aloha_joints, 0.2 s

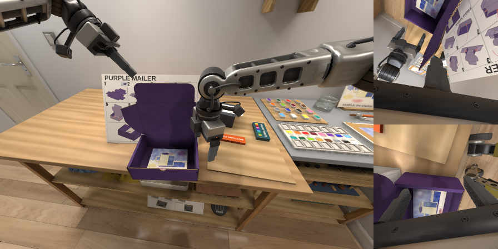R joints 112 33 -111 110 -76 76 -28, 402 -108 113, 1 1 -100, -98 -17 -1, 98. L joints 116 25 -103 52 -34 90 -53, 536 97 317, -11 -61 -79, 98 4 -17, 0. Torso joints 379. Base. Head -8 38. Camera 125 -12 425, 78 -11 -62, -14 -99 0
[2.025, 0.441, -1.805, 0.914, -0.590, 1.579, -0.933, 0.00, 1.956, 0.584, -1.929, 1.921, -1.320, 1.328, -0.493, 0.89, 0.379, 0.000, 0.000, 0.000, -0.140, 0.665]

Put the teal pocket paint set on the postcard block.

[2.025, 0.441, -1.805, 0.914, -0.590, 1.578, -0.933, 0.00, 1.976, 0.767, -1.969, 1.962, -1.346, 1.363, -0.822, 0.86, 0.380, 0.000, 0.000, 0.000, -0.138, 0.663]
